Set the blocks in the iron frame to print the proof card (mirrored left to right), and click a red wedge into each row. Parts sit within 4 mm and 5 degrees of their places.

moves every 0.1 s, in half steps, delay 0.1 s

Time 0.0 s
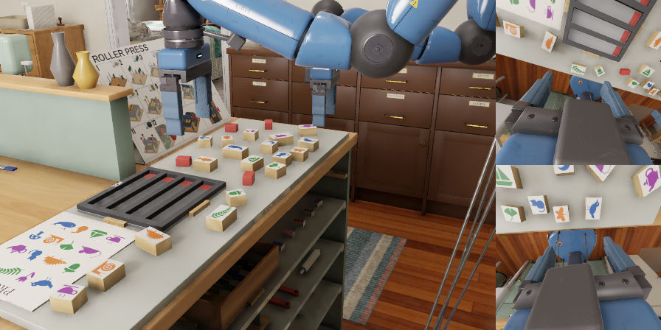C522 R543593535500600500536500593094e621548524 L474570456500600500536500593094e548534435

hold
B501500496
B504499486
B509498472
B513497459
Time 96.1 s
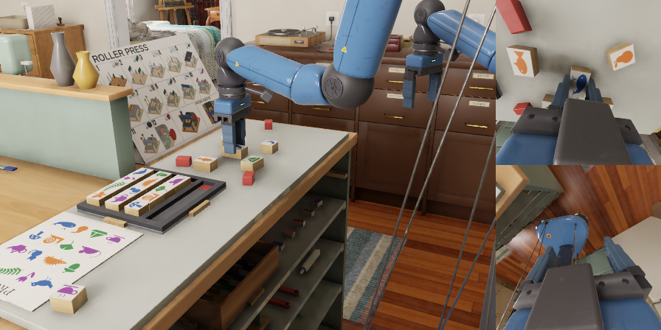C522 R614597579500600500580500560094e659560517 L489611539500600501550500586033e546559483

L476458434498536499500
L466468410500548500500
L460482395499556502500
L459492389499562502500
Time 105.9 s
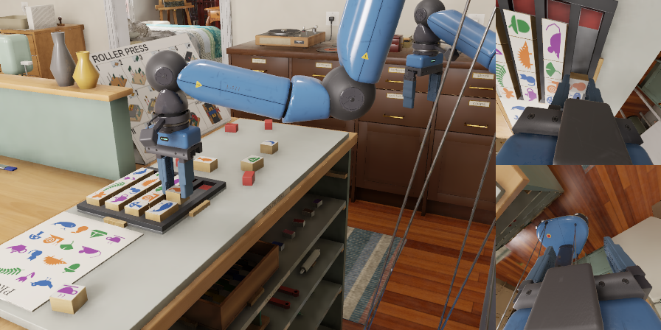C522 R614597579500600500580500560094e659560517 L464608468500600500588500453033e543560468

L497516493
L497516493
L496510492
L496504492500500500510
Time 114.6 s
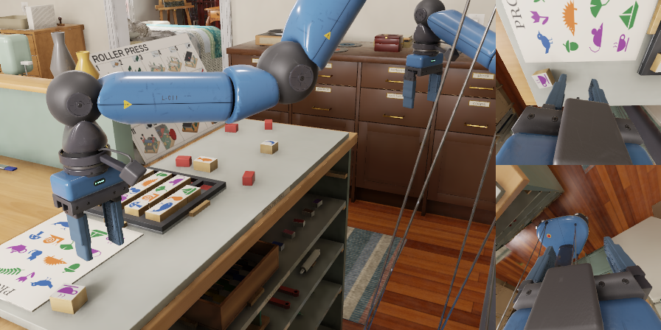C522 R614597579500600500580500560094e659560517 L441605411500600501559499581045e515546446

L467500422498450499500
L479502453500468500500
L489502477499484502500
L497504493
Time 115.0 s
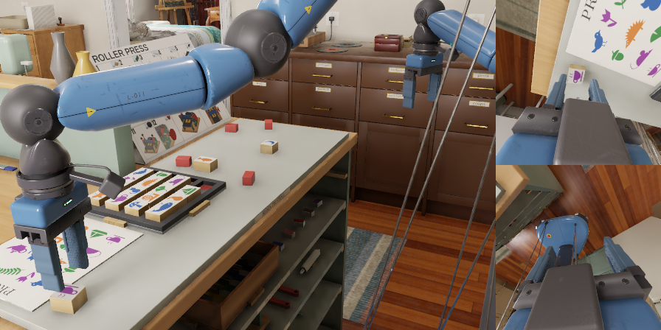C522 R614597579500600500580500560094e659560517 L435606396501600501529499596045e504533435

L498504499
L499504502
L499500502500500500500
L500500500
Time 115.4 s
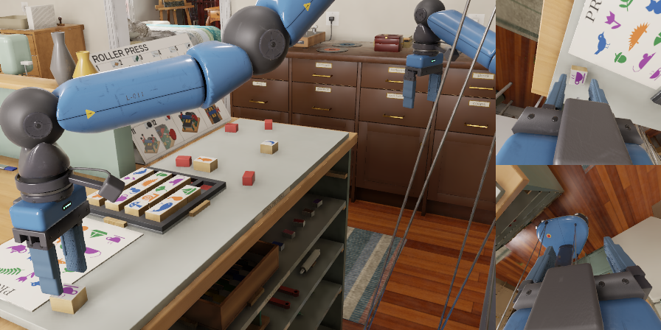C522 R614597579500600500580500560094e659560517 L435606396500600500528500596045e503532434

hold
L500502500
L502510501
L502520501
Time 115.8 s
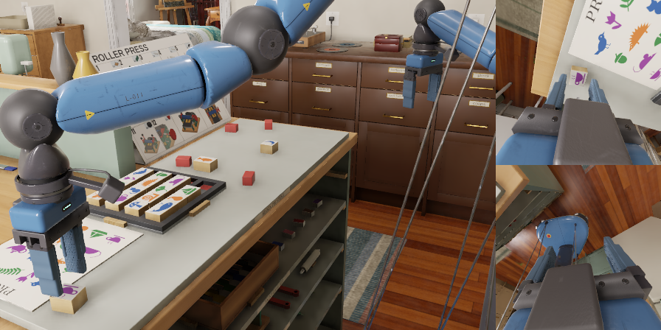C522 R614597579500600500580500560094e659560517 L435607396500600500528500596045e503532434

L500528500
L500528500500500500479
L501516498
hold
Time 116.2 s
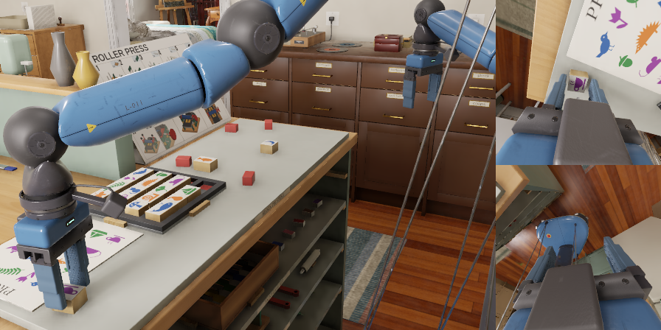C522 R614597579500600500580500560094e659560517 L435613396501600500528500596045e501529433

L500500500
hold
hold
L502498501
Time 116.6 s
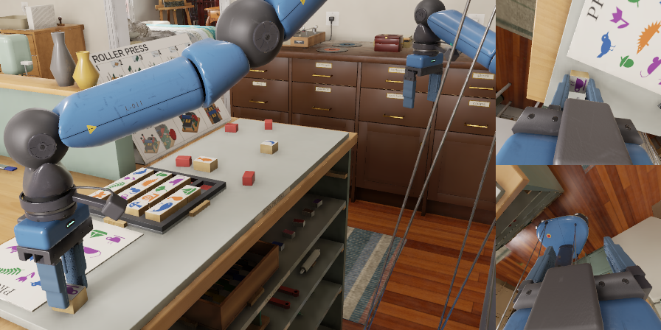C522 R614597579500600500580500560094e659560517 L435613396500600500528500596033e501529433

L503490507500504500500
L504478515500508500500
L515468538500520500500
L525460557500532500500
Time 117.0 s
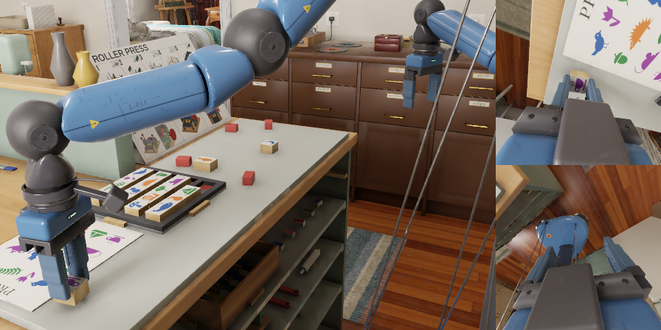C522 R614597579500600500580500560094e659560517 L436609398500600500533500594033e503533435

L538466581500546500500
L544478603500558500500
L549492614501564498500
L549498617501568498500
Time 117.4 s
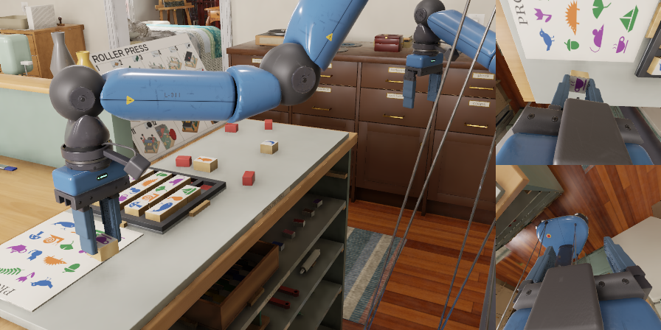C522 R614597579500600500580500560094e659560517 L444603417499600499565501576033e516547447

L551500618501568498500
L551502618501566498500
L551502618501568498500
L549500617502568501500
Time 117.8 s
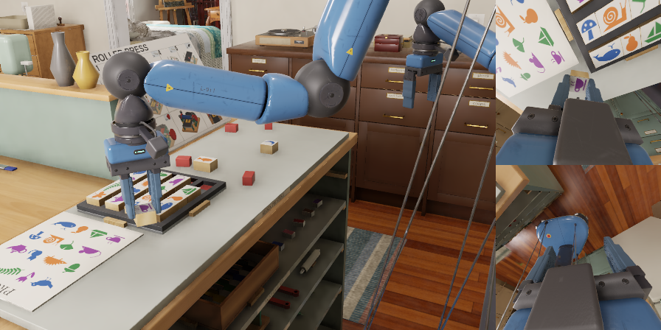C522 R614597579500600500580500560094e659560517 L455603443500600499594500534033e531556460

L549500617502566501500
L549502617501566498500
L547502613501564498500
L545500606501560498500
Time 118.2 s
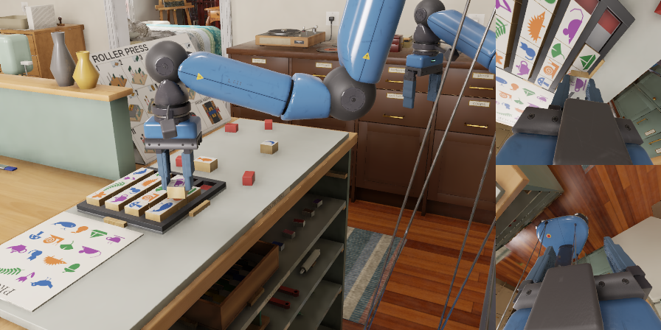C522 R614597579500600500580500560094e659560517 L466603469500600499599500484033e543560467

L536500584501548498500
L525502557503534500500
L512506531502520501500
L503512512
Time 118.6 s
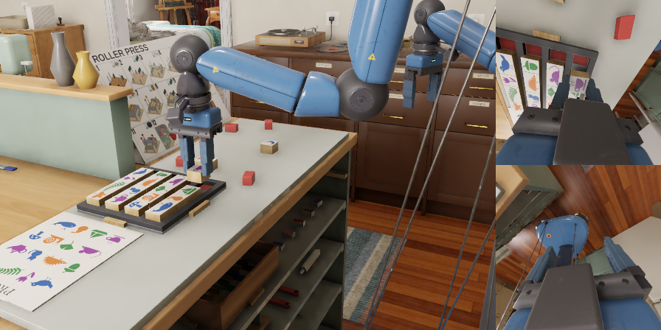C522 R614597579500600500580500560094e659560517 L473603485500600500589500454033e550561470

L500516503
L500516500
L500512500
L500508500
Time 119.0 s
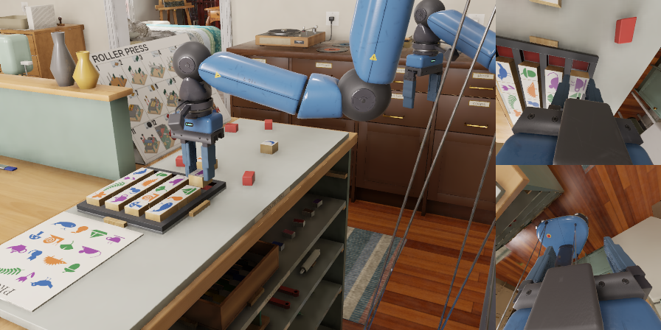C522 R614597579500600500580500560094e659560517 L474607485500600500588500452033e551561470

L500504500
hold
hold
L498504499
L500510497
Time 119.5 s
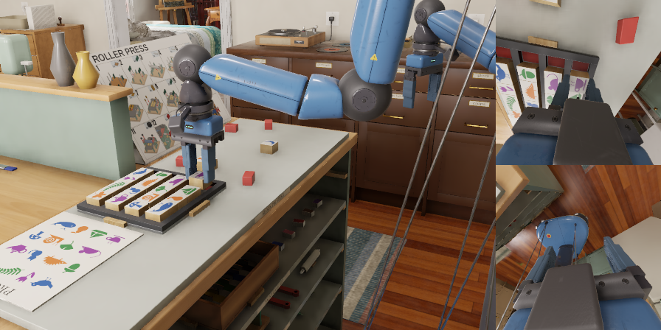C522 R614597579500600500580500560094e659560517 L474607485500600500588500452033e551561470

L499514494
L497516493
L496512492
L496504492500500500510
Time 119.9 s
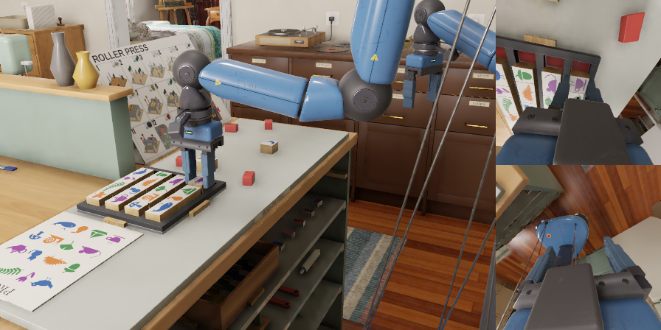C522 R614597579500600500580500560094e659560517 L473611484500600500588500452033e551561470

L496500495500500500506
hold
L500500497500500500500
L500498500
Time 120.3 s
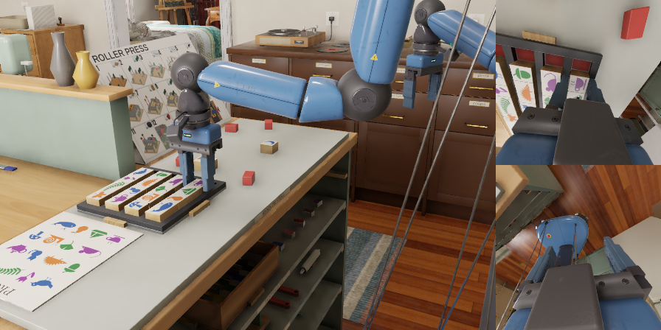C522 R614597579500600500580500560094e659560517 L473611483500600500588500452042e551561470

L500490500
L500480500
L500474500
L499470504500500500505
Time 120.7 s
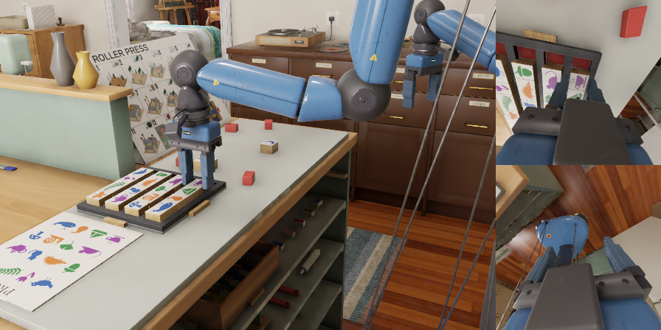C522 R614597579500600500580500560094e659560517 L472609483500600500588500452039e551561470

L496480517500496500500
L490492535500492500500
L483498559500486500500
L476500581500482500500
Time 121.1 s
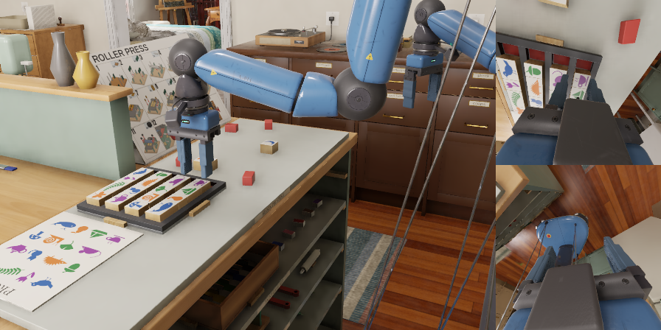C522 R614597579500600500580500560094e659560517 L471605487500600500589500455039e548561471

L471500595501480498500
L469500601501478498500
L469498601500476500500
L472498598500478500500
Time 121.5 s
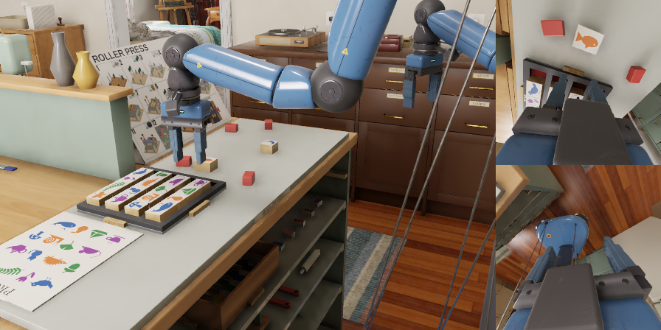C522 R614597579500600500580500560094e659560517 L465605507500600500595500469044e538558477

L477500584502480501500
L481500565502484501500
L488502541500490500500
L493504520
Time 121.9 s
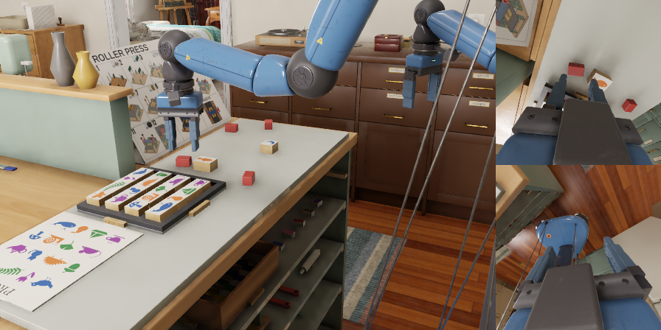C522 R614597579500600500580500560094e659560517 L460605526500600500599500484044e529554486

L498504506
L500504500502500501500
L501504498
hold
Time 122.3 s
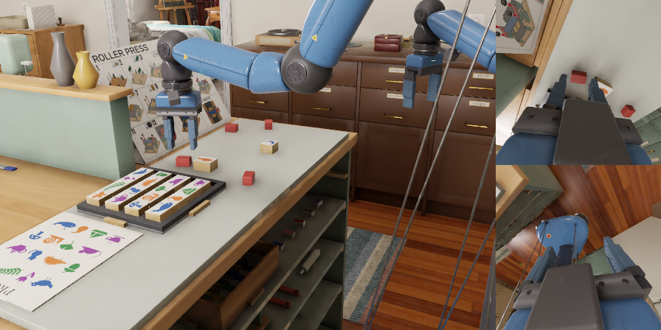C522 R614597579500600500580500560094e659560517 L459606529500600500599500486044e528553488

hold
L501514498
L501528498
L501530498
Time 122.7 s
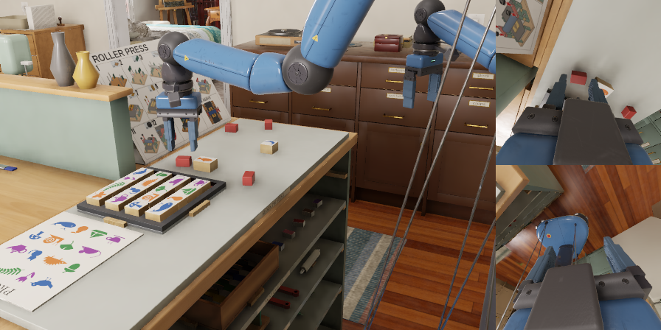C522 R614597579500600500580500560094e659560517 L459609528500600500599500486044e528553488

L501524498
L501514498
hold
hold
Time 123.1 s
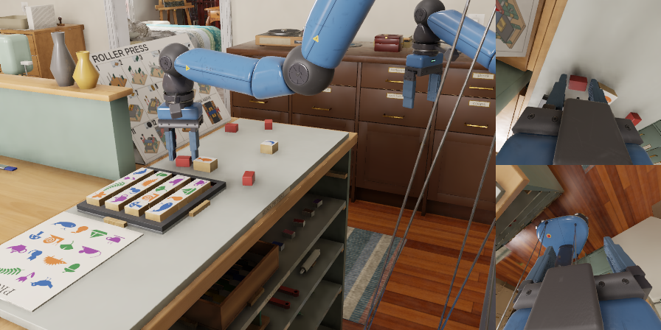C522 R614597579500600500580500560094e659560517 L459613528500600500599500486044e528553488

L500498500500500500480
hold
hold
hold
hold
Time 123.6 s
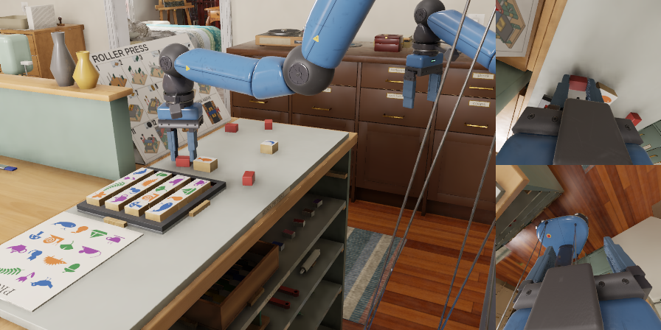C522 R614597579500600500580500560094e659560517 L459613528500600500599500486033e528553488

hold
L498498499
L495488494500504500500
L487478483500510500500
L471466462500520500500
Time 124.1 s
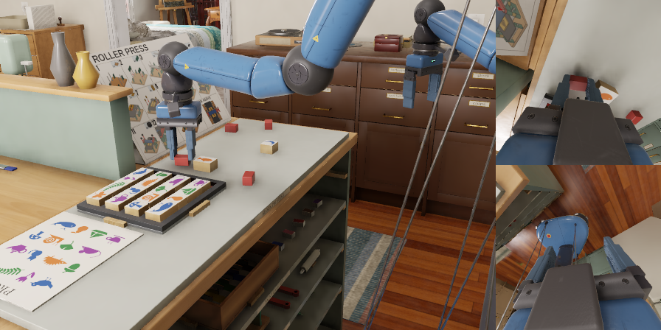C522 R614597579500600500580500560094e659560517 L458611527500600500599500484033e528553487

L456460441500532500500
L447472433500536500500
L451492435500536500500
L467508454500526500500
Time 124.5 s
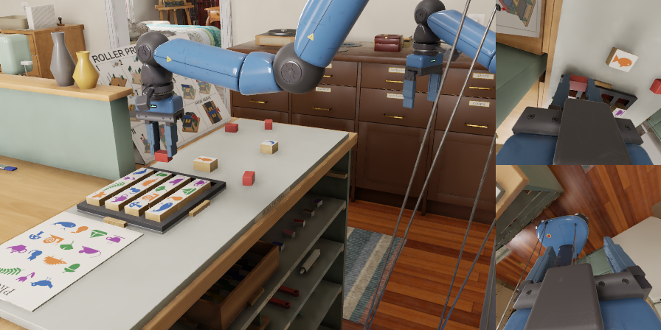C522 R614597579500600500580500560094e659560517 L449605515500600500592500461033e523552484

L482512477500514500500
L493510493
L498508499
hold
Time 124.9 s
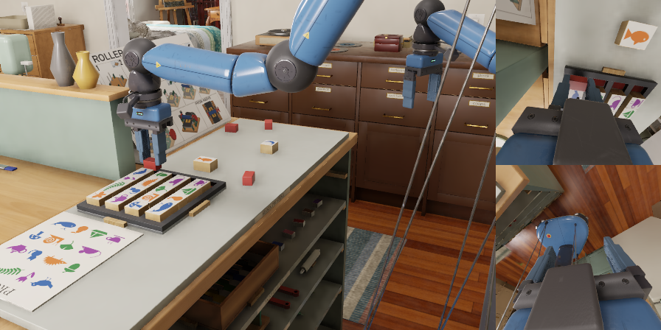C522 R614597579500600500580500560094e659560517 L445607510500600500588500452033e520550483

hold
hold
L499502494
L497506490
L497512493
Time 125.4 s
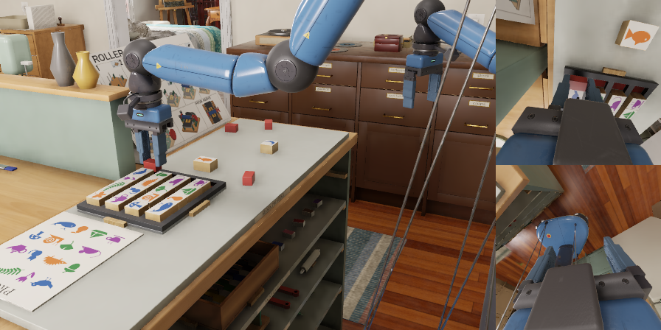C522 R614597579500600500580500560094e659560517 L445608509500600500588500452033e520550482

L500516497
L500518500499500502500
L502516501
L502516501
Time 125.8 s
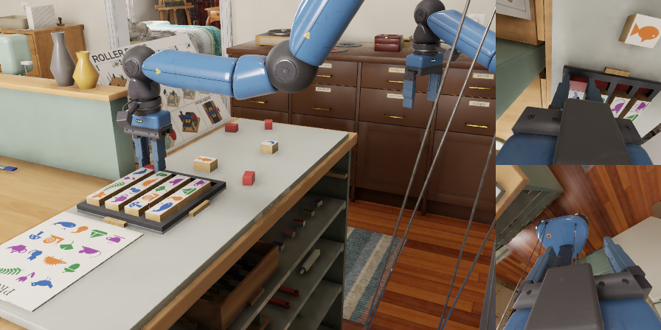C522 R614597579500600500580500560094e659560517 L444611508500600500588500452033e520550482

L502518501
L502520501
hold
L503514500
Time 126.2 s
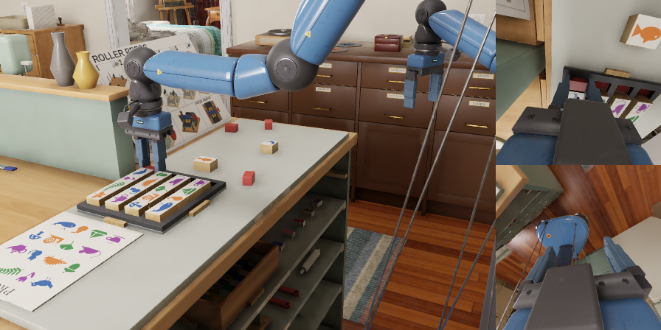C522 R614597579500600500580500560094e659560517 L444611509499600500588501452033e519550482

L503506500
L503502500
L502498501
L502496501
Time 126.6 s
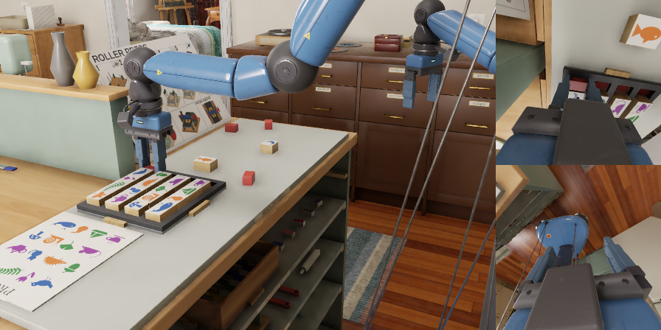C522 R614597579500600500580500560094e659560517 L444611509500600500588500452033e520551482

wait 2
L502498501
L502500501500500500510
L502500501500500500506
hold
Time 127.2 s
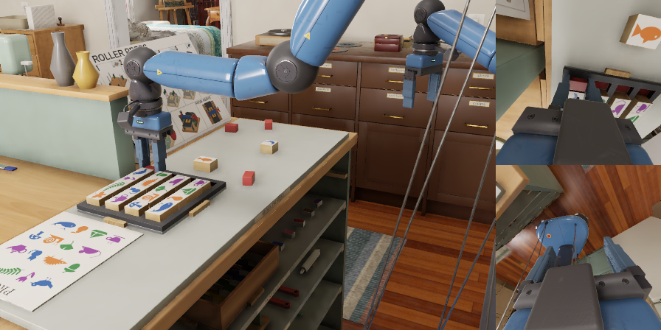C522 R614597579500600500580500560094e659560517 L444611509499600500588501452033e520551482

hold
L501498498
L500490497
L500480497
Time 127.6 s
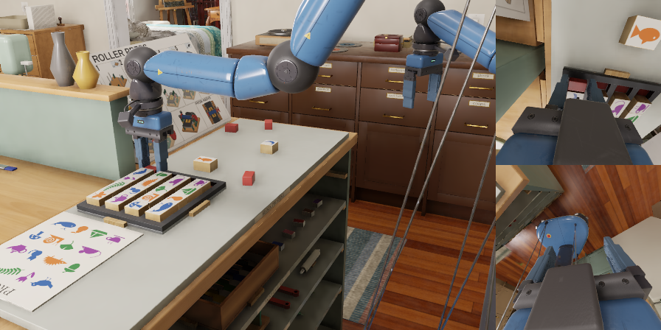C522 R614597579500600500580500560094e659560517 L445611509500600500588500452039e520551482

L500472500500498500500
L504470501501496498506
L514478498500486500500
L528492495500472500500
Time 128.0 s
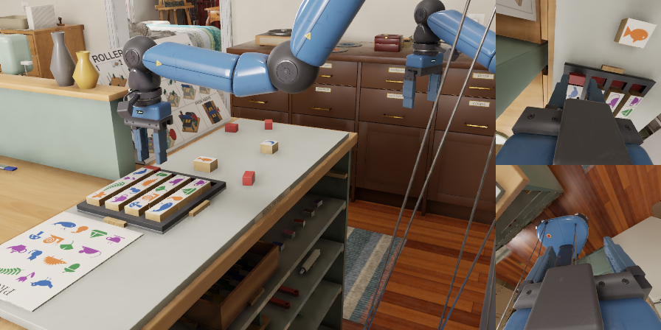C522 R614597579500600500580500560094e659560517 L445605509500600500589500455039e520551482

L547498492500454500500
L565500488500436500500
L577500486500426497500
L581500487501420498500
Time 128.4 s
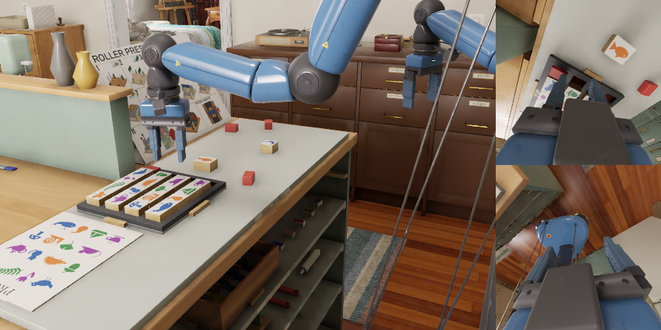C522 R614597579500600500580500560094e659560517 L457605506500600500600501493045e530555479

L583500488500418500500
L584500486498418499500
L582500485500420497500
L579502485501420498500
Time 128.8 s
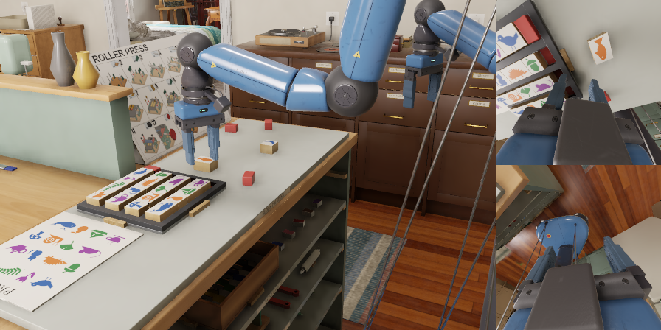C522 R614597579500600500580500560094e659560517 L475605503500600500585500553045e546560474

L579502485500418500500
L578500487500422500500
L570500488501432498500
L553502491501446498500
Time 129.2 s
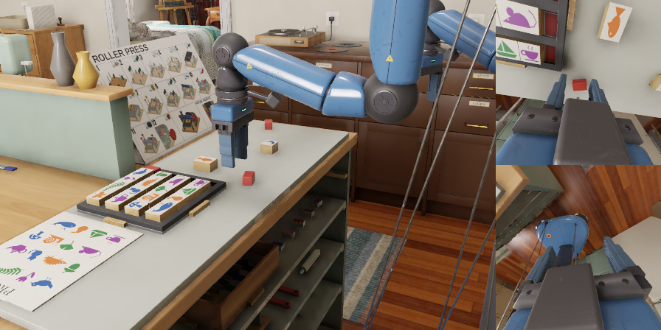C522 R614597579500600500580500560094e659560517 L493605500499600500541500591045e562562468

L532504493498466499500
L514506498498484499500
L506506499501494498500
L503506500
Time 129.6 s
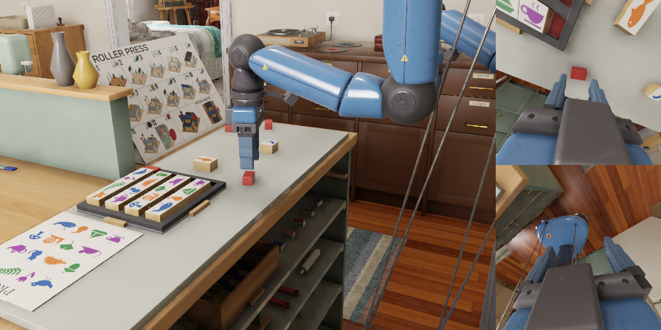C522 R614597579500600500580500560094e659560517 L499606499500600500519500598045e569562464

L500504500500500500500
hold
hold
hold
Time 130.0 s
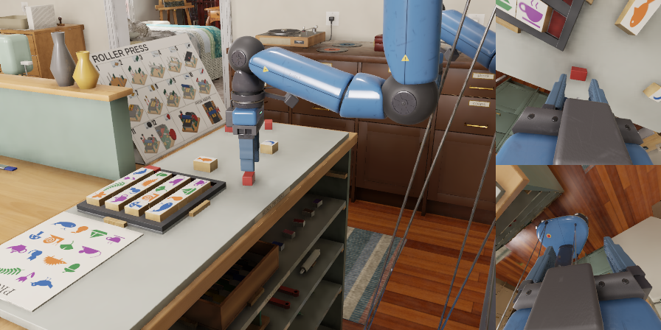C522 R614597579500600500580500560094e659560517 L499606499500600500519500598045e569562464

L500514500
L500528500
L500530500
L500524500500500500479
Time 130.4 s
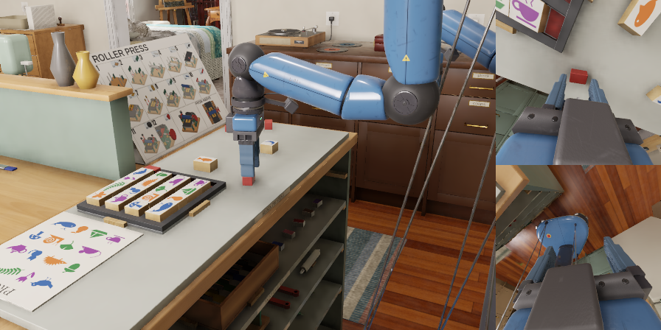C522 R614597579500600500580500560094e659560517 L499610499500600500519500598045e570562464

L500514500
L500504500
hold
hold
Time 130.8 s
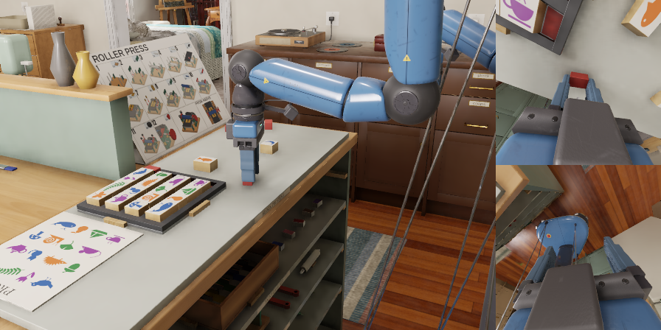C522 R614597579500600500580500560094e659560517 L499613499500600500519500598033e570562464

hold
L500498500
L496488499500496500500
L487478501500488500500
L468466504500474500500
L449458506500458500500
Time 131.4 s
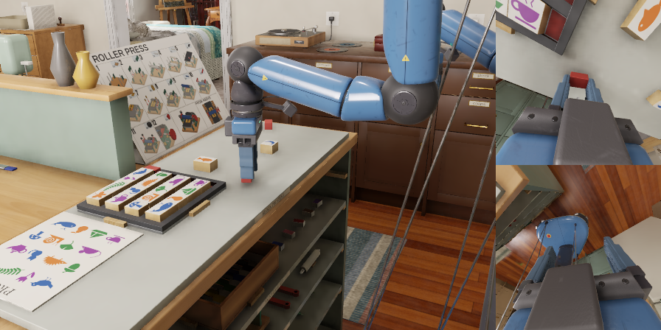C522 R614597579500600500580500560094e659560517 L498610499500600500515500599033e569562464

L433466508500444500500
L420480509498434499500
L414490510500428500500
L414496510500428500500
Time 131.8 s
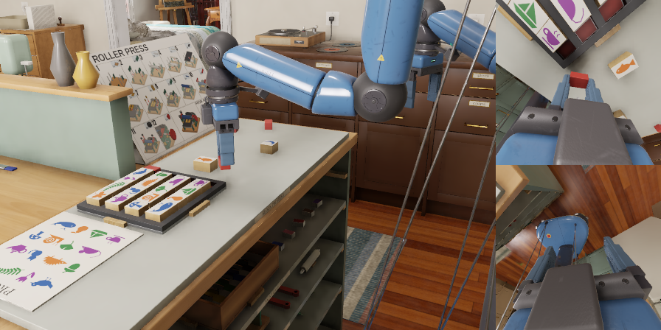C522 R614597579500600500580500560094e659560517 L484604501500600500474500597033e555562471

L414500510500428500500
L418500508499430502500
L428506508500440503500
L444512506500452503500
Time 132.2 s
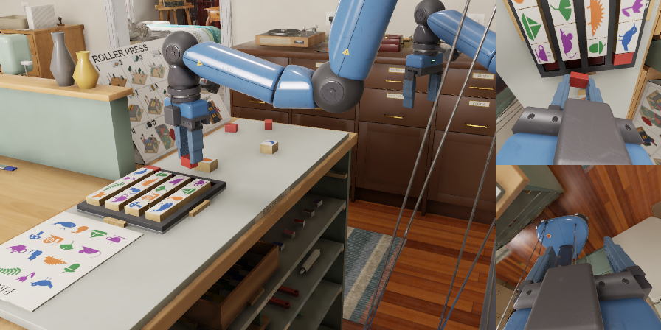C522 R614597579500600500580500560094e659560517 L465603503501600500427501569033e538558476

L466514503500470500500
L484514501500486500500
L494510501
L499506502500498503500
